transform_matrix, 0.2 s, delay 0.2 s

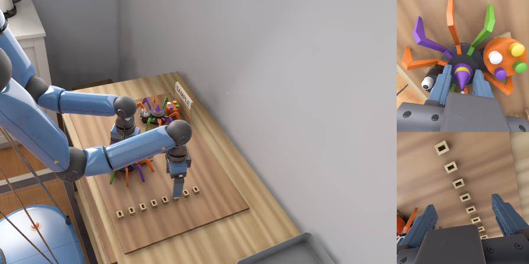R 532 -284 113, 0 0 -100, -22 -97 0, 94. L 444 -65 62, 0 0 -100, 81 -58 0, 38. Camera 117 -1018 1119, 40 62 -67, 88 -45 12
right matrix: 0.975 -0.222 0.000 0.532 -0.222 -0.975 -0.002 -0.284 0.000 0.002 -1.000 0.113; gripper: 0.094
left matrix: 0.581 0.814 0.001 0.444 0.814 -0.581 -0.003 -0.065 -0.002 0.003 -1.000 0.062; gripper: 0.038

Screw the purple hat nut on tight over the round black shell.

left matrix: 0.321 0.947 0.001 0.444 0.947 -0.321 0.000 -0.065 0.000 0.001 -1.000 0.062; gripper: 0.014
